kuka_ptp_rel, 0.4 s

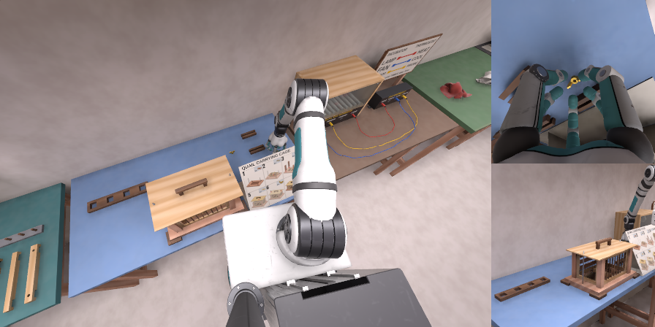R joints 14 70 82 1 28 158, 615 -134 39, 0 0 -100, -99 -13 0, 38, tips 0 -27 146, 26 -8 146, 16 22 146, -16 22 146, -25 -8 146. Torso joints 893. Base. Camera 7 173 1004, 49 -10 -87, -19 -98 0

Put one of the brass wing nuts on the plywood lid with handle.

PTP_REL {A1 0.00, A2 2.59, A3 -1.96, A4 -0.19, A5 -0.64, A6 0.45}
GRIP(34.6)
SET_thumb({thumb_x 0.0, thumb_y -2.0, thumb_z 1.6})
SET_index({index_x 3.6, index_y -1.3, index_z 2.4})
SET_middle({middle_x 2.7, middle_y 2.9, middle_z 2.4})
SET_ring({ring_x -2.2, ring_y 3.0, ring_z 2.4})
SET_little({little_x -4.4, little_y -1.2, little_z 2.4})
